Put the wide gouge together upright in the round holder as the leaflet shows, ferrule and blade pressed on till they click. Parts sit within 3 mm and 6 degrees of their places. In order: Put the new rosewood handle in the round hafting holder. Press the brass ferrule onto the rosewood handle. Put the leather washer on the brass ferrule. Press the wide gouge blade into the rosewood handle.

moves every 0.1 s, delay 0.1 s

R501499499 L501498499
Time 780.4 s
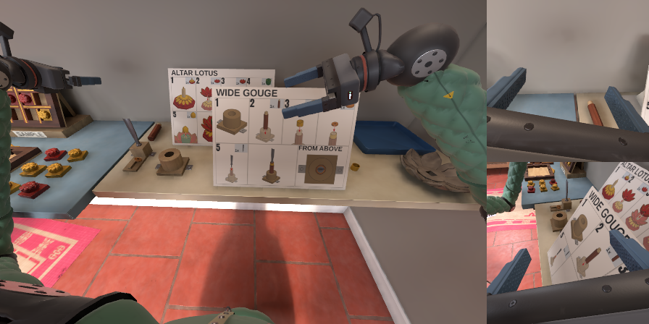C541 R528533343412539525518478596110e672587299 L374534393508526596597521487110e336622278

B499504500
B497514500
B494527500
B491538500
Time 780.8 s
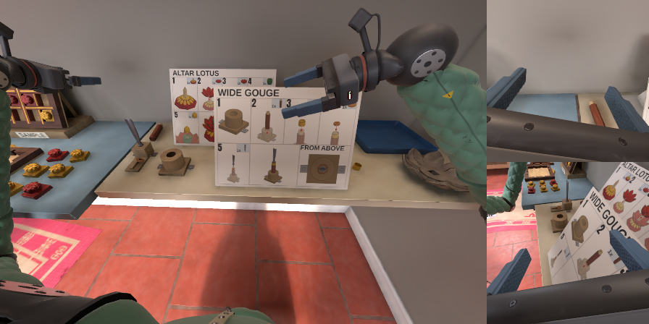C541 R528533343411539525518478596110e670587299 L374533393507527596597521487110e334622277

B488547500
B487552500
B487553500
L502498499 B488551500
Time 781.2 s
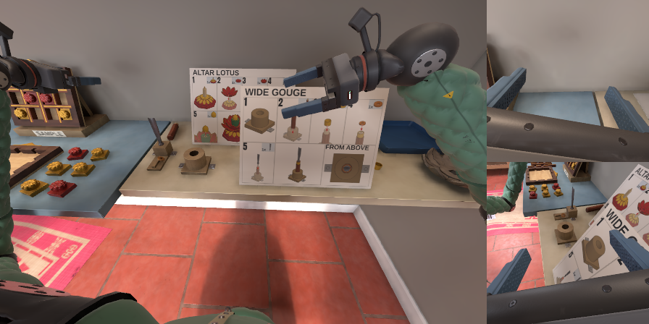C541 R528533343412539525517477596110e674587299 L374534393508526596597520487110e339623278

B490544500
B493533500
B496519501
B497510501
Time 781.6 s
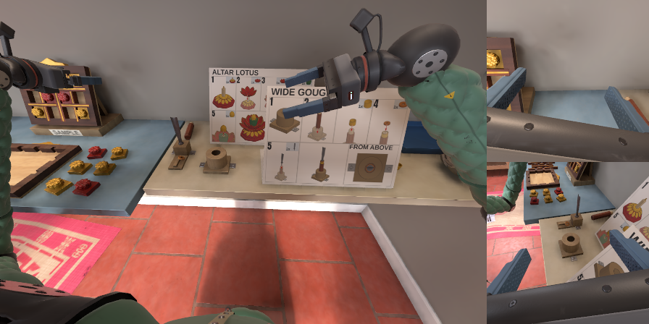C541 R529533343412540525518478596110e674587298 L375534393508526596597520487110e337622278

B495511500
B490520500
B485531500
R493497497 B480540500
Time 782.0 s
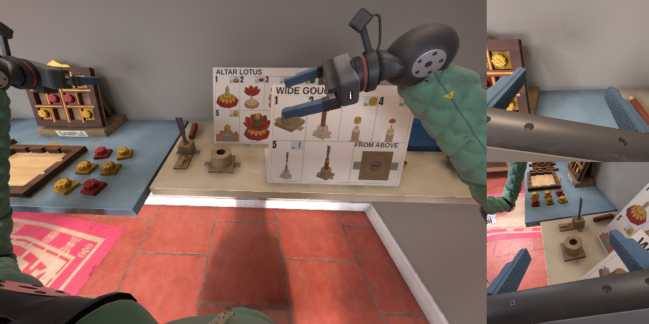C541 R528533343411539525517478596110e670587299 L374533392507527596597521487110e335623277

B476549499
B474554499
B472557499
B471560500
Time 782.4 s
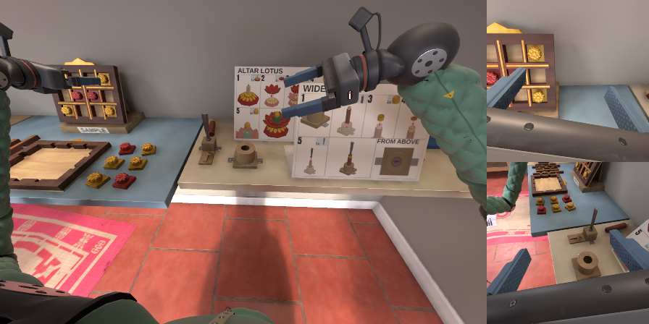C541 R528533343412539525518478596110e671587299 L374534393508526596597520487110e336623277

B472559500
B473556500
B475550500
B479544500
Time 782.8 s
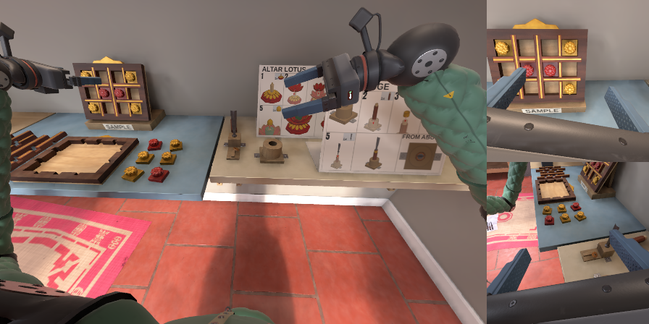C541 R529533343412540525518478596110e672587298 L375534393508526596597520487110e336622278

B484535500
B489524500
B494513500
hold
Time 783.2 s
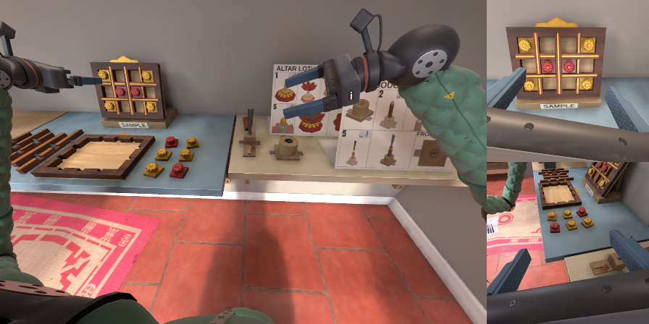C541 R529533343412540525518478596110e673587298 L375534393508526596597520487110e337622278

hold
hold
hold
hold
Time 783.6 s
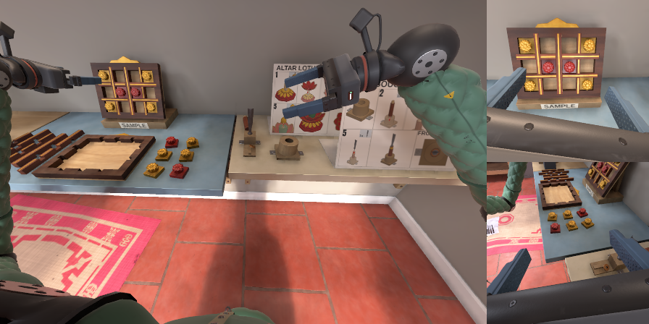C541 R528533343412539525518478596110e671587299 L374534393508526596597521487110e336622278

hold
hold
R508499498500501500460 L505496498499500500460
R516499498499502499460 L510494498498500500460
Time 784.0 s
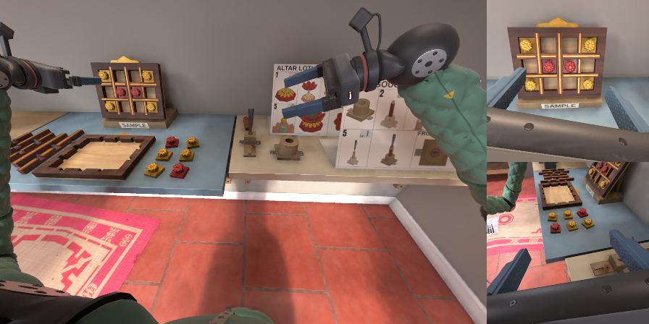C541 R529533343412539526518478596110e672587298 L375534393508527596597520486106e336622278

R528500496499504499460 L517491497496499499460
R538500496498506499460 L522489497494499499465
R549500495498508499468 L528488497493499499500
R556500494497509498500 L533487498491499499500
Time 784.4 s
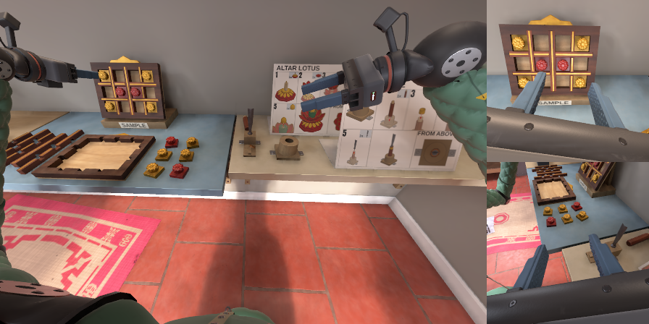C541 R541533342414541530524479595047e679586289 L381531392507533594597518486050e332615280

R559500493497510498500 L538487498490499498500
R555499493497509498500 L538488497490499498500
R545499494497507498500 L532491497492499498500
R533499495498505498500 L523492498494499499500
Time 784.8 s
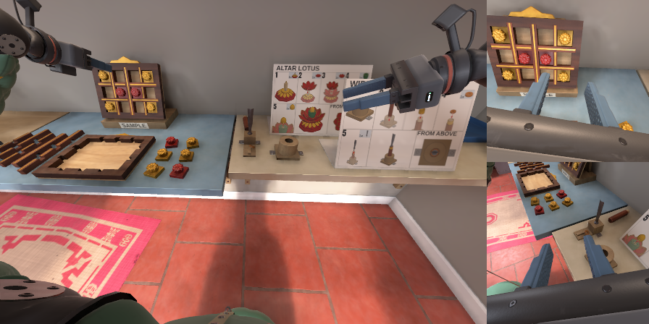C541 R563533340420545540536482592044e691582264 L396527392506545589598514486049e324591285

R526499497498504499500 L518494499495500499500
R525498497499504499500 L518493498495500499500
R523498496499504499500 L516494497496500499500
R519498496 L511495496497500499500
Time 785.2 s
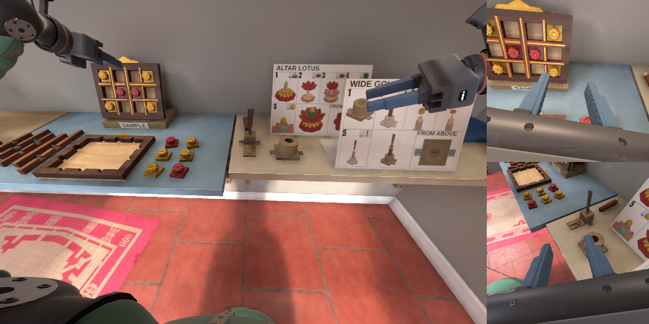C541 R574533339423547543541484590044e696578250 L404525392506551586598512486049e318569282

R514499497499502500500 L509498497497500499500e501488507
R511499498499502500500e503493486 L508498499e505502518
R511498497499502499500 L508497499498500500500e510512526
R512498497500502499500 L508496498498500500500
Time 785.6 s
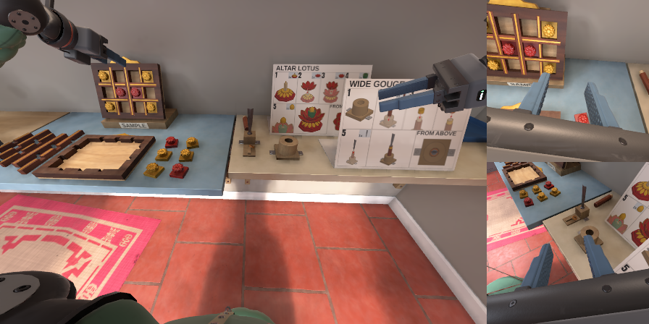C541 R581533338425548545544485589044e699573240 L408524392506555583599510486049e318560285

R512498496500502500500 L509496498498500500500
R512498496499502500500 L509497498498500500500
R513498497 L509497498498500500500
R512498497500502499500 L508496498498500499500
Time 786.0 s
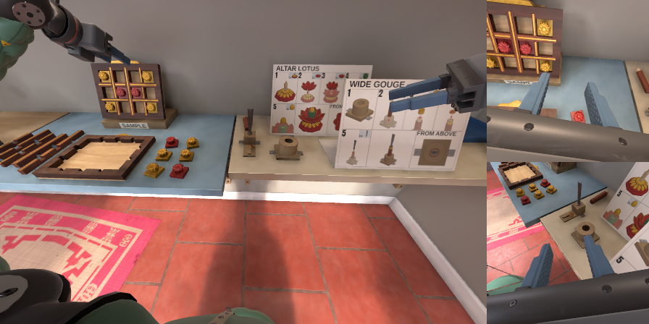C541 R585533337426549547546486588044e700570233 L412523391506557582599510486049e322566294

R520497495499503499500 L514495498496499499500
R531496493498505499500 L523494498494499499500
R541495491498506499500 L530493498493499499500
R541494490498507499500 L530492497493498499500
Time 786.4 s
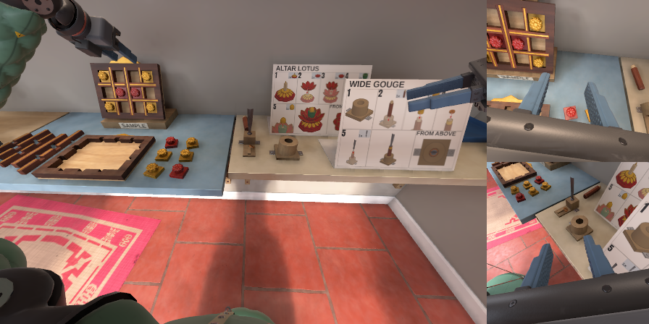C541 R597532335430551550551487585044e701559216 L420521391506563577599507486049e331569310

R537493489498506499500e493437438 L528493496493498499500
R534493490498506499500e490449448 L525494496493499499500
R540494490498507499500e486458453 L529496498492499499500e528490537
R549494489497508499500 L536496499491498499500e526478534
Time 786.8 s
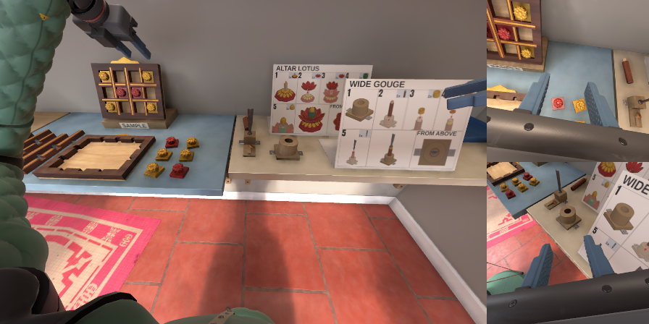C541 R612529332436553555559489580044e696535191 L432519390506571571599504488049e342568328

R556494488497509499500 L541497499490498499500e525471531
R557494487497509499500 L542499498490498499500e522468526
R557495488497509499500 L542502500489497499500e522468525
R556496490496509499500 L541504502489497499500e523469522
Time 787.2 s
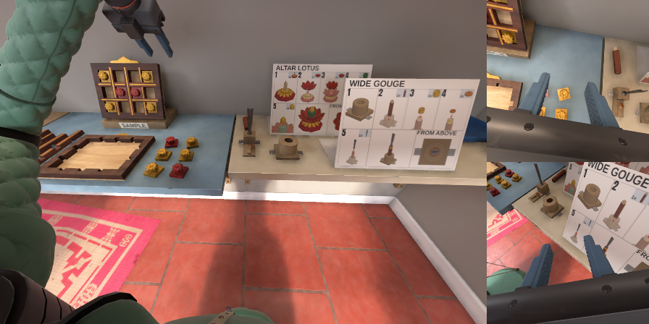C541 R633527328442556559567491574044e690525176 L446518390504579561600502491049e349557337

R557499494496510498500 L541508504489498499500e521467518
R556505497496510498500 L541512505490498499500e518467514
R554511504497510499500 L540515509490497498500e517465511
R550520511497509499500 L538520512490497498500e518467510
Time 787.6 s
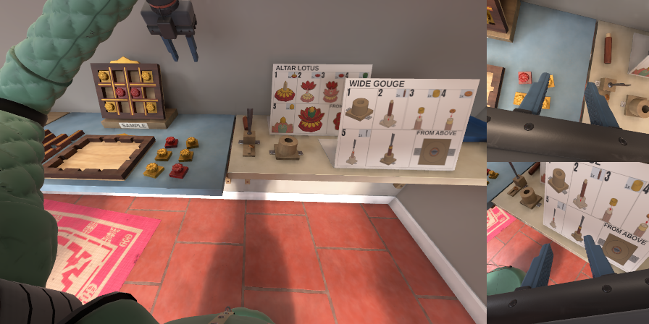C541 R659529326452560564577494563044e684519167 L466524393502588547600500495049e359540345

R546528518497509499500 L536527517489498499500e517470509
R541531521497508499500 L533531521490498499500e518470508
R538534523497508500500 L530535524491498499500e520481511
R536535525497507500500 L527537526492498499500e524498517
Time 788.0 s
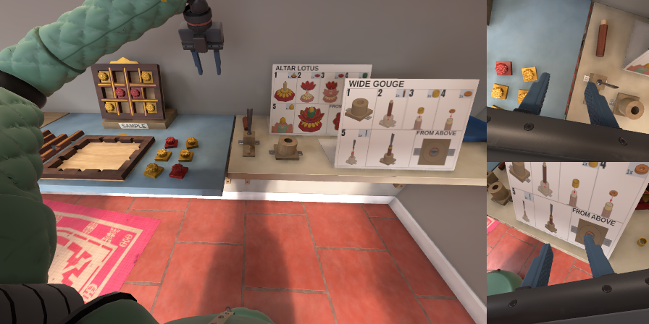C541 R675541334459563566583496555044e686519171 L479535400501594535600499499049e364530348

R534536526498507499500 L524540528492498499500
R533537528498507499500 L523542530492498499500
R531537527498507499500 L522542529493498499500
R530537527498506499500 L521540529493498499500
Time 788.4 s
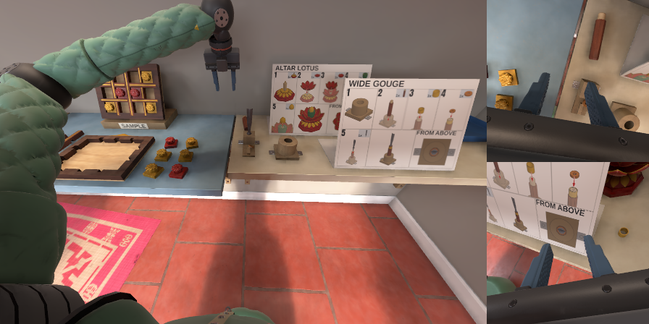C541 R691559346466566567589498546044e692526183 L490554414501597522600499502049e376534356

R528538528498506500500 L519540529493498500500
R528538529498506500500 L518539529493498500500
R527539529498506499500 L518536528494498500500
R527538529499506499500 L517533527494498500500
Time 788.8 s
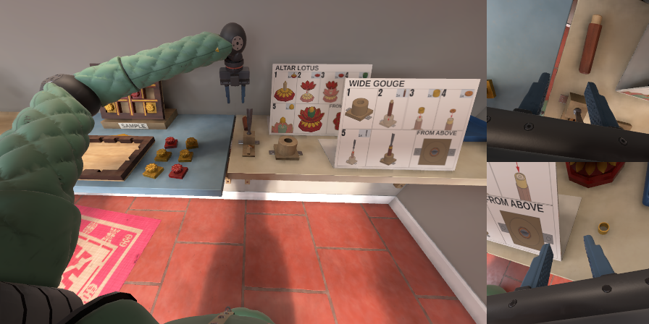C541 R702573357471568568592500540044e696534192 L497569424500599513600499505049e385540362

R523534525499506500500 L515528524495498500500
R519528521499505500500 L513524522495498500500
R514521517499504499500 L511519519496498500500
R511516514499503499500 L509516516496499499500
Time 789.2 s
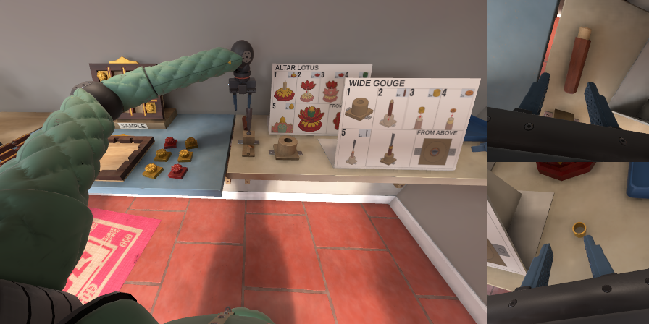C541 R712588367476569568594500533044e699553205 L504582435499600504600500508049e397546368

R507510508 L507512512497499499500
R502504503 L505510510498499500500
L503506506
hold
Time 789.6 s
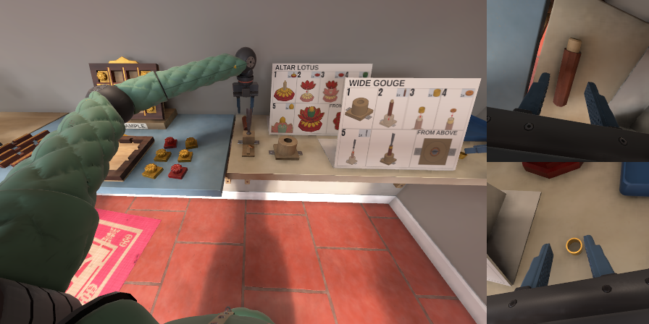C541 R714592370477570568595500532044e699557208 L507587440499600500600501510049e402548369

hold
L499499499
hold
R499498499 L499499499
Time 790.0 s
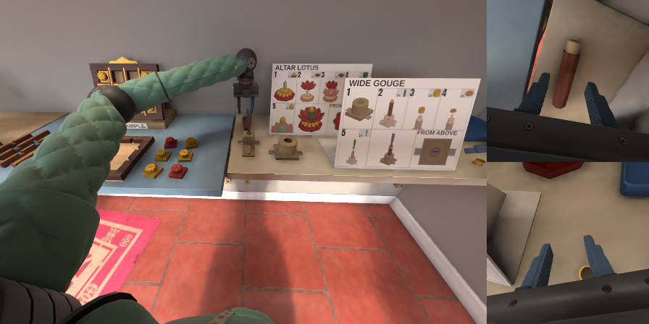C541 R714591370477570568595500532044e699557208 L507587440500600500600500510049e403549370

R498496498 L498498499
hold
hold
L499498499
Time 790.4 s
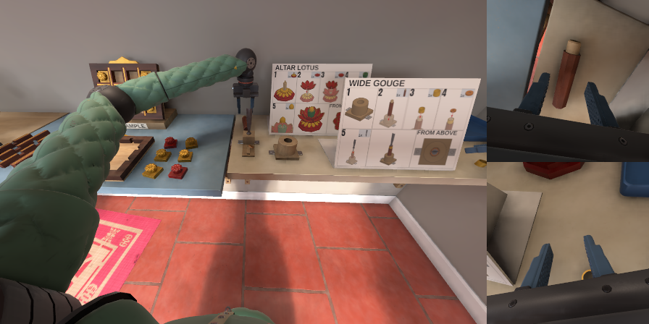C541 R714591370477570568595500532044e699556208 L507587440500600500600500510049e402549369

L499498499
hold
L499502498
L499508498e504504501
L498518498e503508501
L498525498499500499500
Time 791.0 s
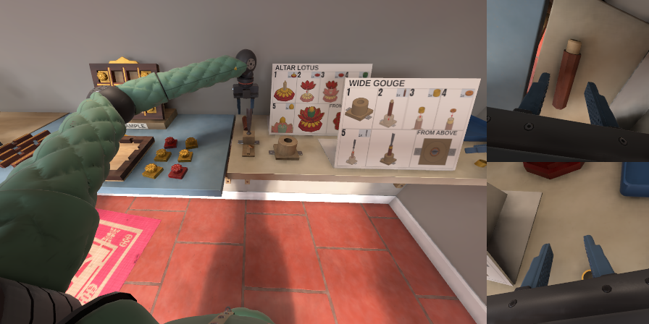C541 R714590370477570568595500532044e699557208 L507589440500600500600500510049e402549369

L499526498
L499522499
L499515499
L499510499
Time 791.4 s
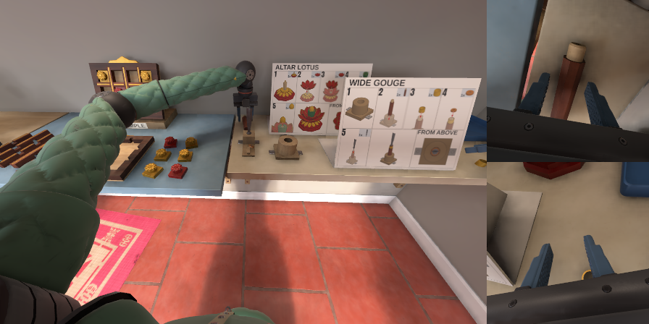C541 R714591370477570568595500532044e699556208 L507599439500600499600500510049e401554369

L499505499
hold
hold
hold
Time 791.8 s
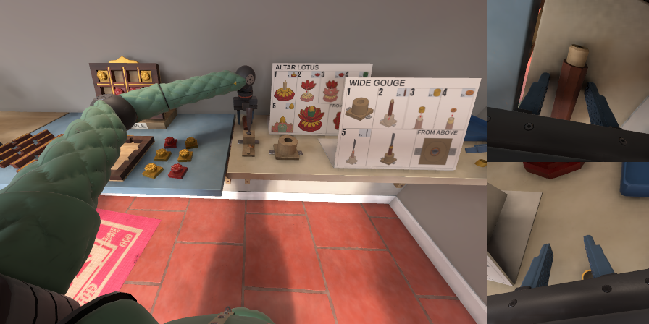C541 R714591370477570568595500532044e699556208 L507601439500600499600500510049e401555369

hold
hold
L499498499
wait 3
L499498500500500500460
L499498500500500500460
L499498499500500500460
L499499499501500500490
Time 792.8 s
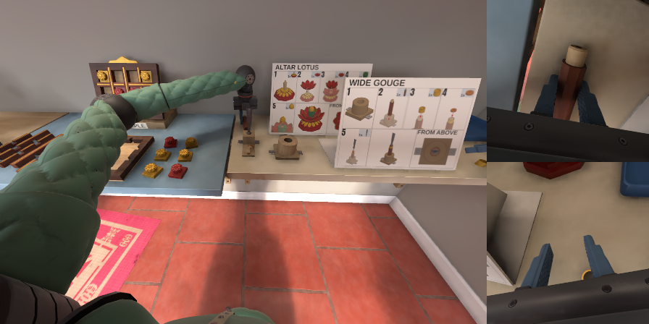C541 R714591370477570568595500532044e699556208 L507601439500600499600500510027e401555369

R499498497500501500500 L499497499501500500490
R501498493500503500500 L499491499500500500490
R505498487500507500500 L500482499
R510497478501512500500 L502468498502501500500
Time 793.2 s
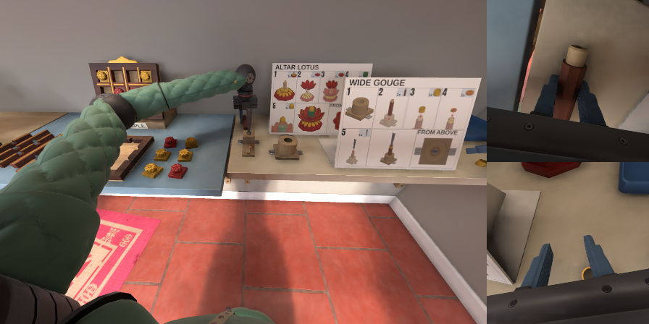C541 R715591368479570568596501529044e699555207 L507599439500600500600500510027e401554369

R513497472501515499500 L506457496505501500500
R514497469501516499500 L512450493508501500500
R513498472500515500500 L518447492510501500500
R510499479500511500500 L520447491511501500500
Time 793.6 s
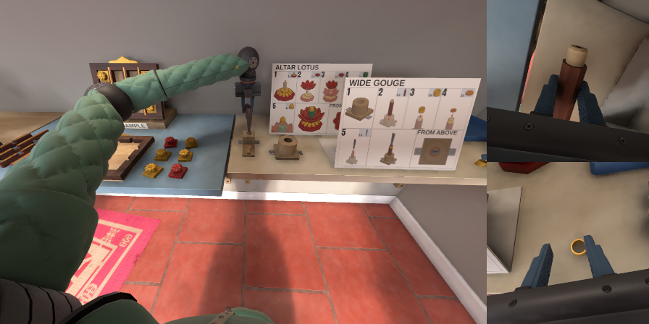C541 R720591358495569572600500508044e697537196 L510582438500600508600499508027e402547369

R505499488500506500500 L520447490511501499500
R501499494500503500500 L520447489512501499500
L520446487514501500500
L520448485515501500500e513470499
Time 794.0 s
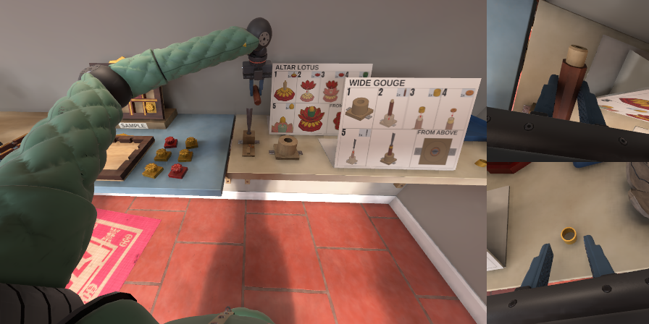C541 R722591353500569572600500499044e695528192 L519561434501597524600497507027e405536369

L520451481518501500500
L519461476521501499500
R499498499 L517476470524502499500
L511497465525502500500
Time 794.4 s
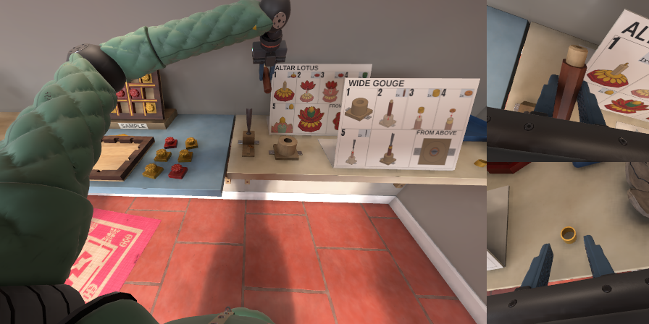C541 R722591353500569572600500499044e694528192 L529543424502584554600496504027e407523368

L506515461526501501500
L504526459526501501500
L504528459526502501500
L503528458526502501500e509506504
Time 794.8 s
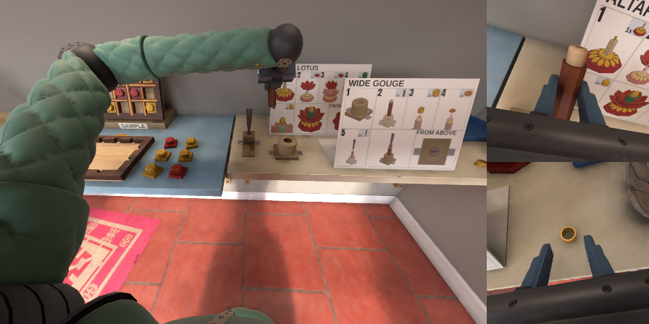C541 R722591354500569572600500499044e695528192 L531550410502562578600496501027e404523367

L504526457526501500500e517498505
L506521456526500500500e531475503
L507517457526500501500e546456500
L506512460525500502500e556450497
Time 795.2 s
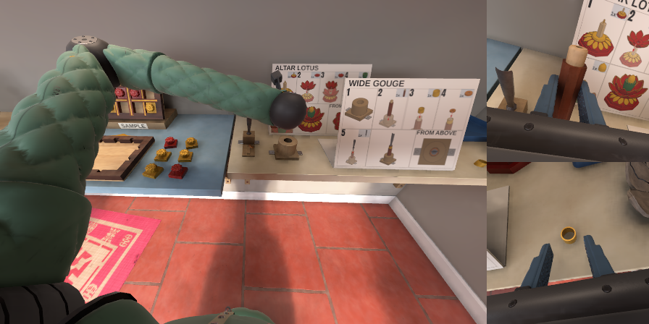C541 R723591353501569572600500499044e695528192 L534561390503524597600497497027e415515367

L505509465521500501500e560458495
L503506474515500501500e550469495
L501503485509499500500e533485498
hold
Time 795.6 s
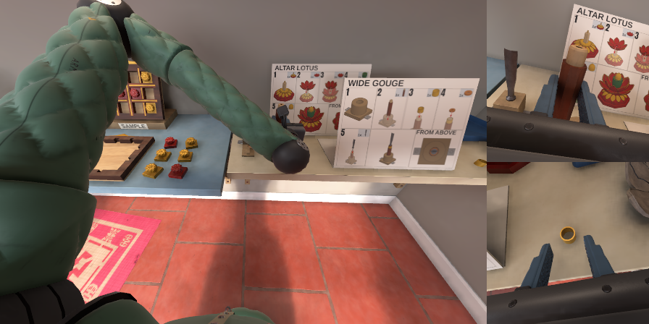C541 R722591354500569572600500499044e694528192 L535564380504502600600500496027e430502366

hold
hold
hold
hold
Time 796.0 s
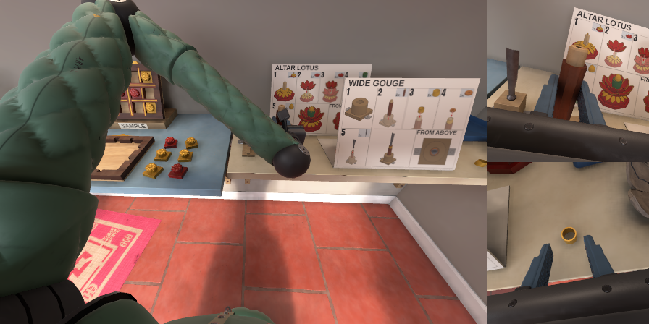C541 R722591354501569572600500499044e694528192 L536565379503500600600499497027e433500366

hold
hold
L500499500
hold
hold
